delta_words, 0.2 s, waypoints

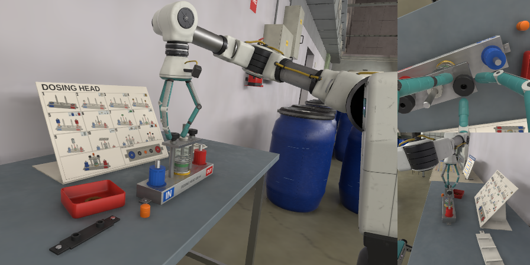R -56 147 714, 2 100 5, -98 3 -20, 39, tips 0 -25 199, 22 13 200, -22 13 199. Base. Camera 308, 2 19 98, 100 -9 0

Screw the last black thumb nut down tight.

R near 1 close 11t500505500i495497500m505497500 B500500500
